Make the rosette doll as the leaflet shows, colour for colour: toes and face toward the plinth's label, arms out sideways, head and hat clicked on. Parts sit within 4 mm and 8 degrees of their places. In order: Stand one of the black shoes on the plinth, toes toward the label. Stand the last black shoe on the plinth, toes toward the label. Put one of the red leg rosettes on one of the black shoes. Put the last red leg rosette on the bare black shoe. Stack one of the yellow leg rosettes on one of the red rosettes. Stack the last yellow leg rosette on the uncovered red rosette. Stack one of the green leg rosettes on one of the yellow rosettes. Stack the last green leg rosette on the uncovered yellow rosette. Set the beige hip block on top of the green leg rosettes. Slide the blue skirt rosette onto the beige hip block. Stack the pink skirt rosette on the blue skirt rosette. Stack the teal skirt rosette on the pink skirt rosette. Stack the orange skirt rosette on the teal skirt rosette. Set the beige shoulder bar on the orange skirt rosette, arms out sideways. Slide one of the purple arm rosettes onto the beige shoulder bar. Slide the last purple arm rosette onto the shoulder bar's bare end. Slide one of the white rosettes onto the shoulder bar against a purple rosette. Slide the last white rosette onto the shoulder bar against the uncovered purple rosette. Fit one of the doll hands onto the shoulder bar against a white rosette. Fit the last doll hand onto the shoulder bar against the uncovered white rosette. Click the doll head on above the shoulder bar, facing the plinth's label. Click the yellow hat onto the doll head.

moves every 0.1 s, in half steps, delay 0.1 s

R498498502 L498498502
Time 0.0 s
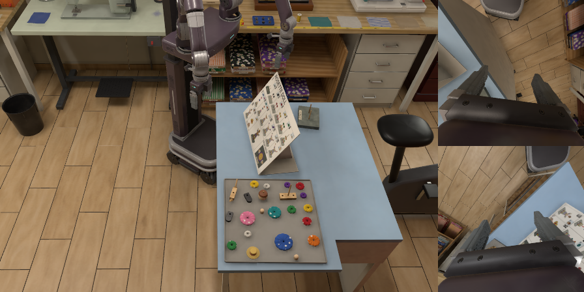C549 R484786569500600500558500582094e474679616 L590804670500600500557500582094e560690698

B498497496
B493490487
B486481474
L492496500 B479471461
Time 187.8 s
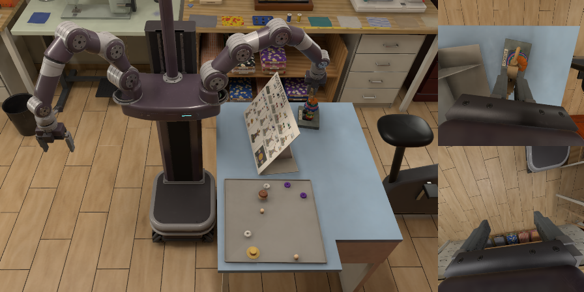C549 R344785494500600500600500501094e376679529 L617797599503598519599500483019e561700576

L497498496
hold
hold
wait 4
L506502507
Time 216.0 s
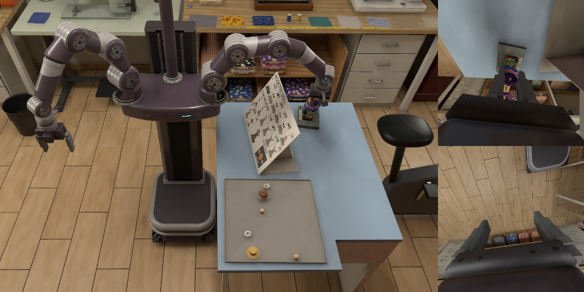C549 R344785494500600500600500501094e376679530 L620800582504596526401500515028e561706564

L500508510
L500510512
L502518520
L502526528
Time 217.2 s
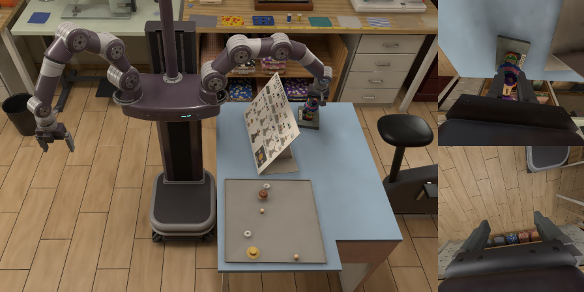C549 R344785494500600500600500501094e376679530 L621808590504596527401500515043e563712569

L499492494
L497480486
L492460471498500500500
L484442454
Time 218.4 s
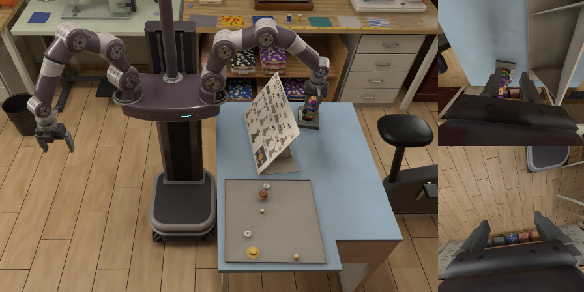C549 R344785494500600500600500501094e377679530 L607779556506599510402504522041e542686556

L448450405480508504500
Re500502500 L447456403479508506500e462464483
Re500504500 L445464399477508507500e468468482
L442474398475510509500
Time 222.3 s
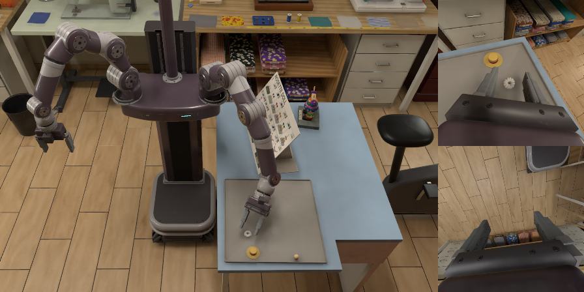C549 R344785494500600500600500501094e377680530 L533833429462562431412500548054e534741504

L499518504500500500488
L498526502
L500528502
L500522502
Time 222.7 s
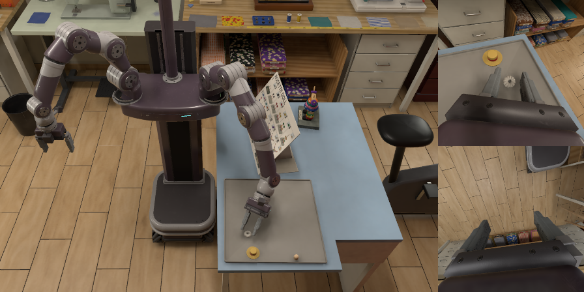C549 R344785494500600500600500501094e377680530 L533837429462562431412499548042e535745504

L500514502
L500504502
L500500502498498500480
L500498502
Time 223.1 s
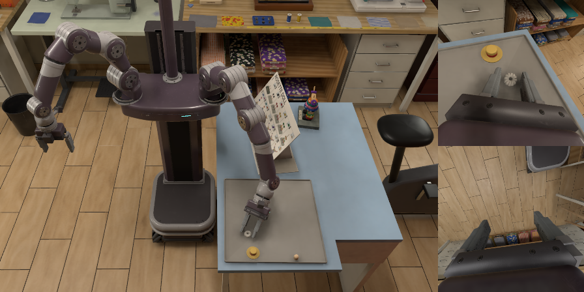C549 R344785494500600500600500501094e377680530 L533840429462562431412500548033e535747504

hold
hold
L500496502
L500486502
L501470504500502498490
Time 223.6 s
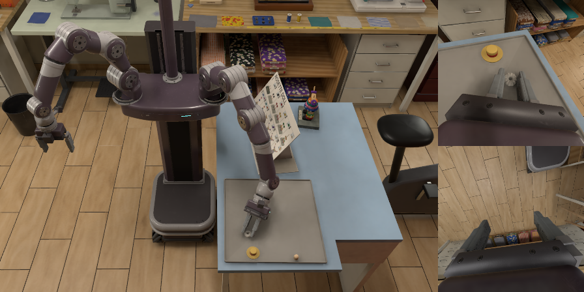C549 R344785494500600500600500501094e377680530 L533839429462562431412500547029e535747504

L506448521501504494500
L516430540501508487500
L525422560500514482500
L532426575501518475500
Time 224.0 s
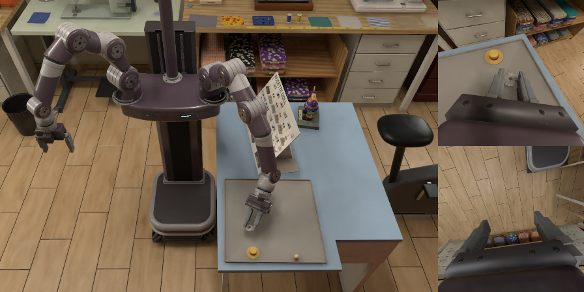C549 R344785494500600500600500501094e377680530 L536828435465564432414506550029e535732509

L538428584501520473500
L539432588503520473500
L537434588503522473500
L537436588503522473500
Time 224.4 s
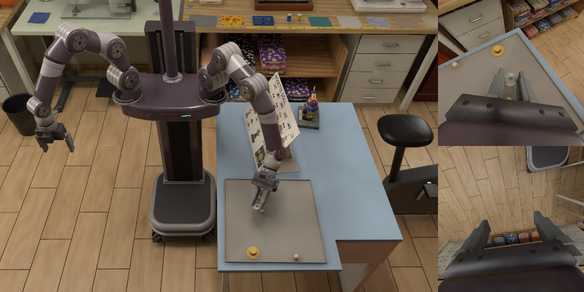C549 R344785494500600500600500501094e377680530 L543814452469571436423522560029e535714521

L539436588505522473500
L539436590505522473500
L541434590505524474500
L541434592505524474500
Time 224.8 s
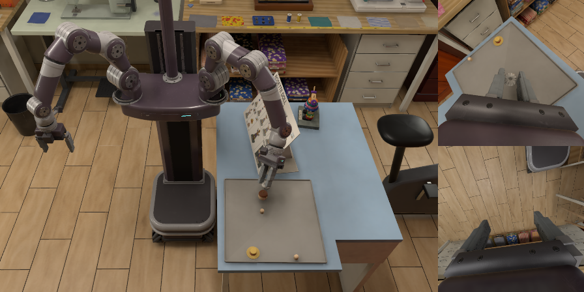C549 R344785494500600500600500501094e377680530 L551801470475577441439535571029e533700533

L541434590507524474500
L539434590507526474500
L541436592507528474500
L542440594507528474500
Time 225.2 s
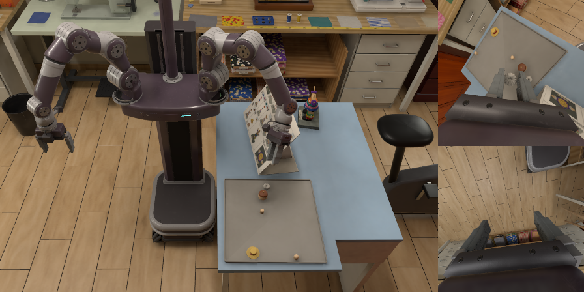C549 R344785494500600500600500501094e377680530 L559787488481583447459542581029e528689545

L544444593508530472500
L544446595508534472500
L545450599508540470500
L547454599510542467500
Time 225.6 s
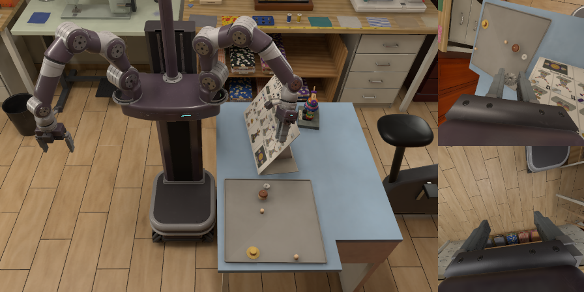C549 R344785494500600500600500501094e377680530 L569774510488588455492544589029e523683553

L547462601512546467500
L550466604512552467500
L553474608513558465500
L553482610515560464500
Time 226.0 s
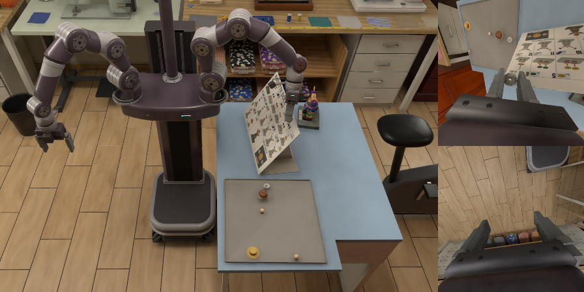C549 R344785494500600500600500501094e377680530 L578768529495593462528538588029e522679559

L553492610516560466500
L553500610516558470500
L555508609519558472500
L555514609519554474500
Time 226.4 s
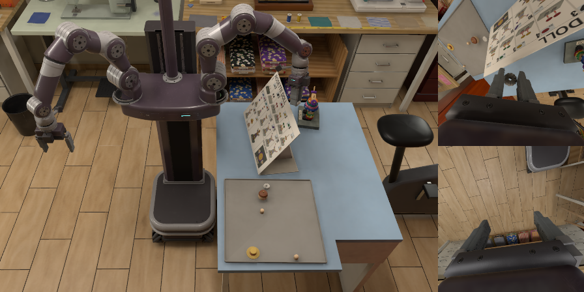C549 R344785494500600500600500501094e377680530 L588766551503596472569519570029e527679564

L553520608520552478500
L553524610520550479500
L553528608521548481500
L552532604521544483500
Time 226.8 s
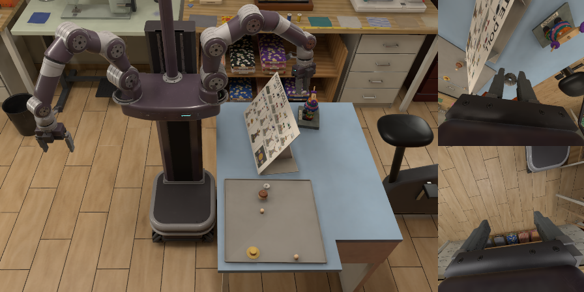C549 R344785494500600500600500501094e377680530 L600771575509598483593498537029e535684571

L552536604521542485500
L552536602521540485500
L552538602522542487500
L550540604522542489500
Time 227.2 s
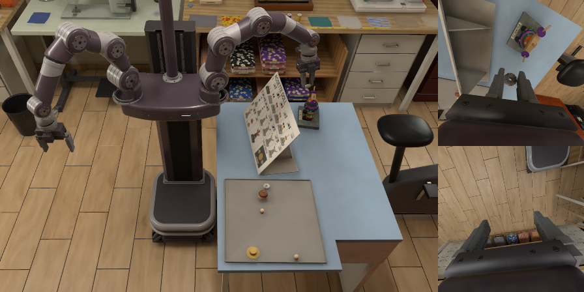C549 R344785494500600500600500501094e377680530 L611779596514599493599486507029e544692579

L550542602522540489500
L549544600520538490500
L548550592519534492500
L542556583517528494500
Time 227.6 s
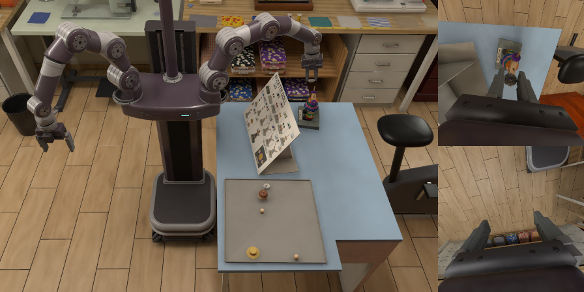C549 R344785494500600500600500501094e377680530 L621789617519598501596482478029e553705588

L532556565513520495500
L522554549509512496500
L514540528
L505526513504502497500
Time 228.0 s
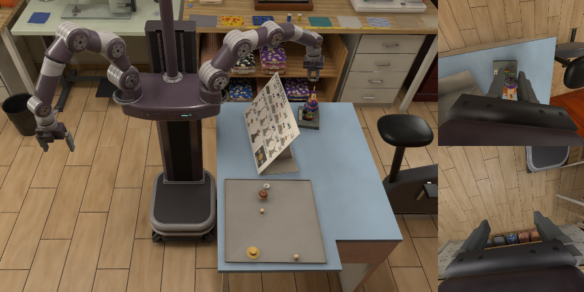C549 R344785494500600500600500501094e377680530 L626799627520598505593482467029e558716594

L501512504
hold
hold
hold
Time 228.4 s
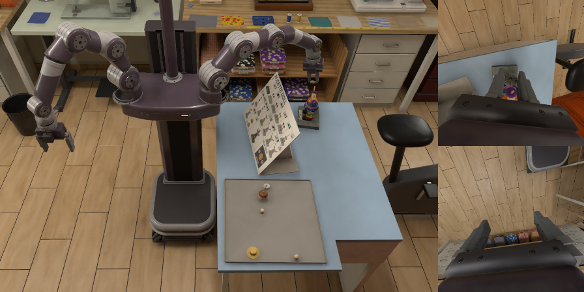C549 R344785494500600500600500501094e377680530 L627801628521598506592481467029e558717594

hold
hold
L497498496
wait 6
L501492485
L505486473500502500500
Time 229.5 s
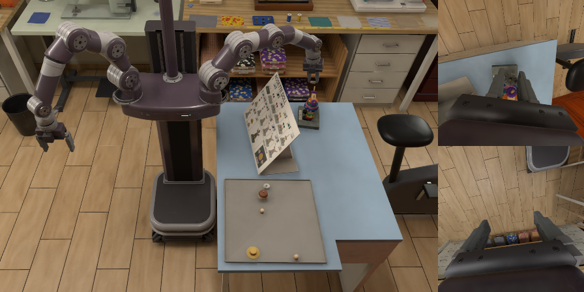C549 R344785494500600500600500501094e377680530 L626801627521598506593482467029e558716594

L504486471
L503490475
L501496484
L500504488
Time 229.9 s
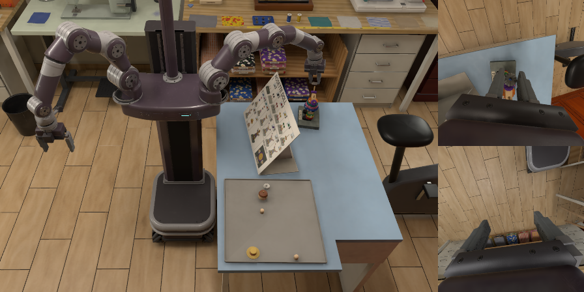C549 R344785494500600500600500501094e377680530 L627799622522597505592482466029e558714591

L498508488
L497510486
L497514484
L494518481
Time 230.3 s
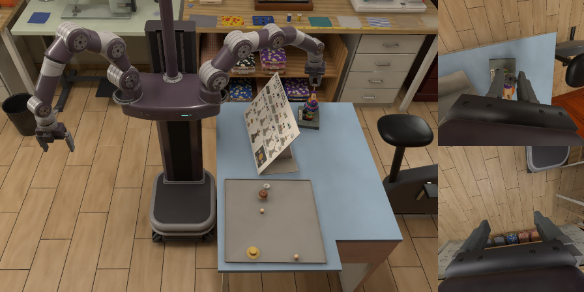C549 R344785494500600500600500501094e377680530 L627801620521598505592482466029e559715590

L494514483
L495510487
hold
L499500496
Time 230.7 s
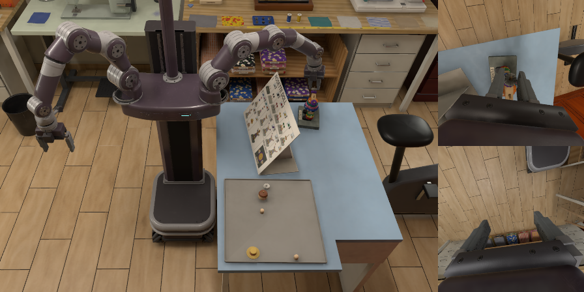C549 R344785494500600500600500501094e377680530 L627804616521598505592482466029e559715589

hold
hold
L498498500500500500514
L498498500500500500509
hold
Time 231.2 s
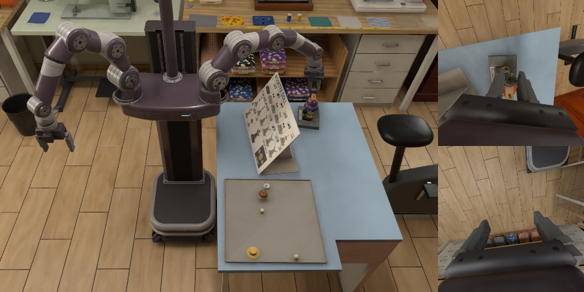C549 R344785494500600500600500501094e377680530 L627805616521598505592482466041e559715589

hold
L500496500
L501488506
L500474510
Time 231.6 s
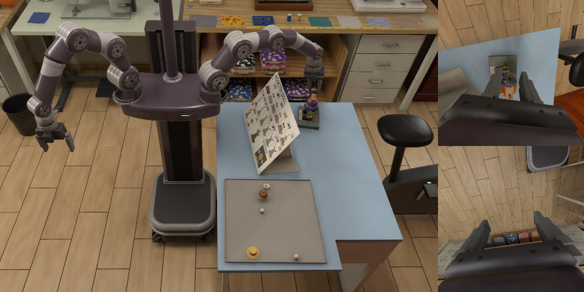C549 R344785494500600500600500501094e377680530 L627804617521598505592482466038e559715589

L494450501498498500500
L486434482498494498503
L477432448498488498500
L467440417496486501500
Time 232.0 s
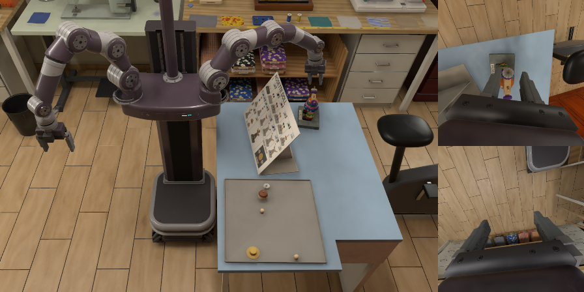C549 R344785494500600500600500501094e377680530 L624791611522597505594480472041e555706586

L463448397496486501500
L462454394496486501500
L458460394494486501500
L454462395495486503503
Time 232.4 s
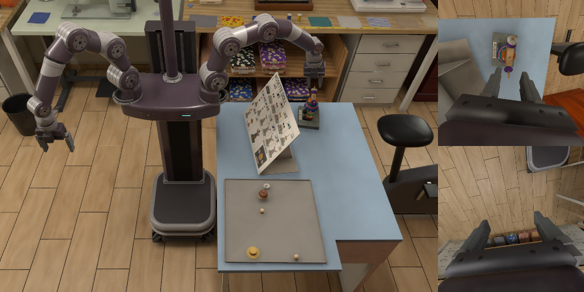C549 R344785494500600500600500501094e377680530 L617783593522597505596479480041e546693574

L450464396495486505500
L448464398495488505500
L446466397495488505500
L442466398495488505500
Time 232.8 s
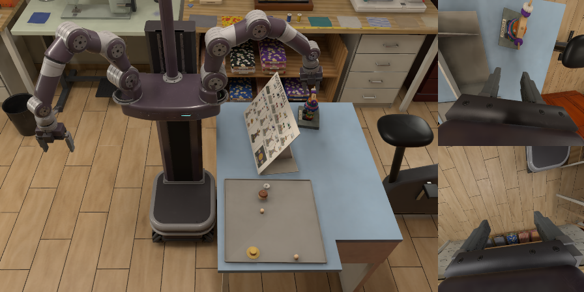C549 R344785494500600500600500501094e377680530 L607775572520598505598481490044e536685564

L440470398495488507500
Re500502500 L439470400495488507503e463462467
L437472403496488509500
L435474401496488509500
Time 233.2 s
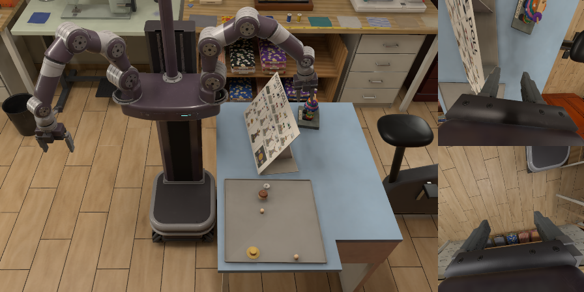C549 R344785494500600500600500501094e377680530 L593769549515599505599485500047e527678557

L433480402498488509500
L431484402498488509500
L431494402500488510500
L435506403502486512503
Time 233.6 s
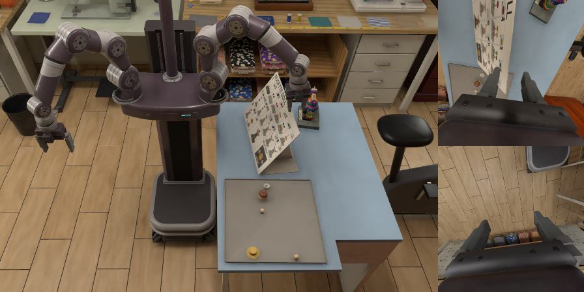C549 R344785494500600500600500501094e377680530 L581766531511599506599489508047e520675551

L438522405504484511500
L440540408507482513500
L447562419511482512500
L455578430513482514503
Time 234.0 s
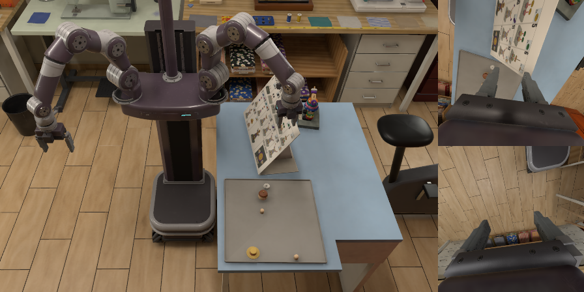C549 R344785494500600500600500501094e377680530 L569774513502599513598495519050e523679541

L463590440515484511500
L467600448517484511500
L473606457516486507500
L476608462513488505500
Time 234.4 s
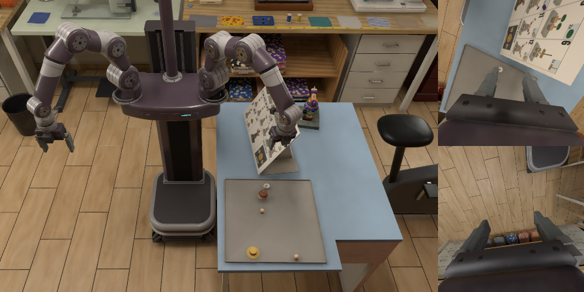C549 R344785494500600500600500501094e377680530 L563793501493596526595499530053e532692525

L479610468509492504500
L480612473507494505500
L483610477502496502500
L486608480500496500500
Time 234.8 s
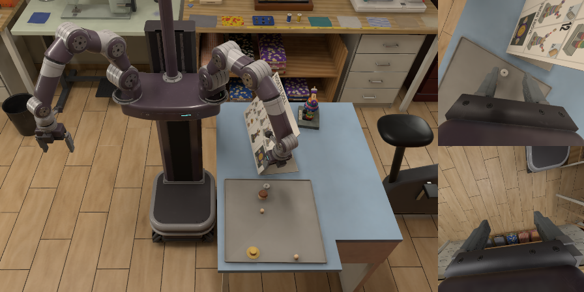C549 R344785494500600500600500501094e377680530 L559816495489594532594500535053e538710512

L489594486
L492576491
L495554495
L498532498
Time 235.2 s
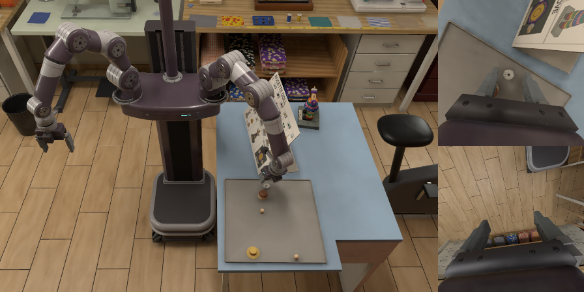C549 R344785494500600500600500501094e377680530 L558832492488594532594500535053e540723507

L498514500
L498504500500500500500
hold
hold
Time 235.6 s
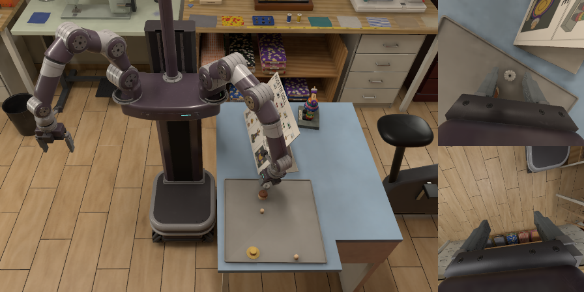C549 R344785494500600500600500501094e377680530 L557834492488594532594500535053e540725507

L500498502
hold
L501498504
L501498506
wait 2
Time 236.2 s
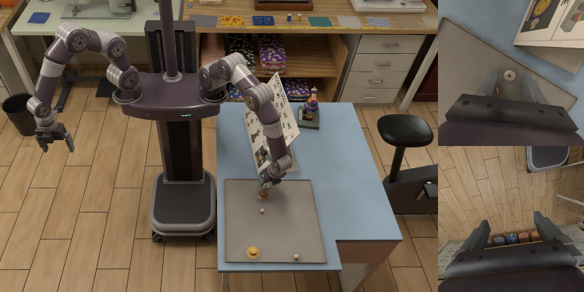C549 R344785494500600500600500501094e377680530 L558834492488594531594500535053e540724507

hold
L500508500500500500493
L500518500500500500489
L500526502
L500528502
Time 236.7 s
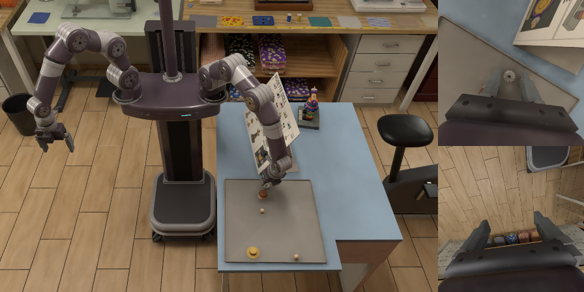C549 R344785494500600500600500501094e377680530 L558837492488594532594500535042e540727506

L500522502
L498514502
hold
L500500500500498500481
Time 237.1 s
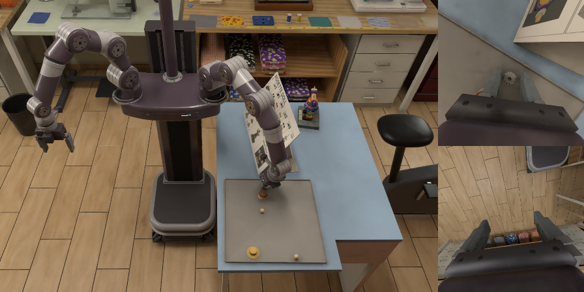C549 R344785494500600500600500501094e377680530 L558841492488594532594500535042e541730506

hold
L500500502
hold
L498496502
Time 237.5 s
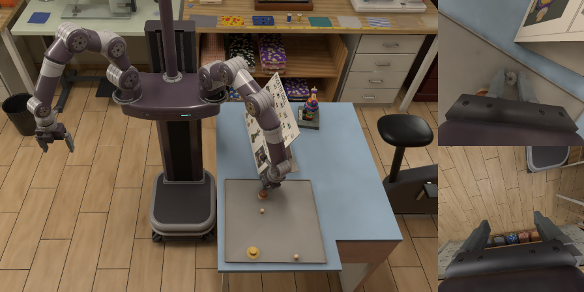C549 R344785494500600500600500501094e377680530 L558841492488594532593500536029e541731506

L498484502498500500490
L500470502
L501442504500498498500
L504416507501494496500
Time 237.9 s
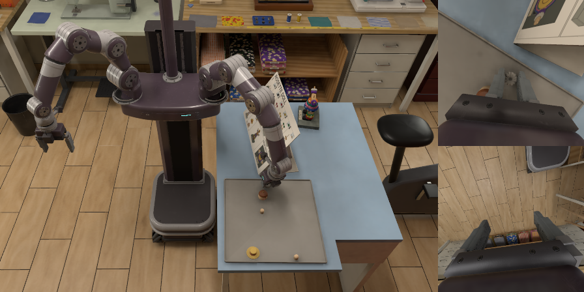C549 R344785494500600500600500501094e377680530 L558835492488595531593500537029e540725507

L510400516500486490500
L518392527499478486500
L521390534498472482500
L524390538498466480500
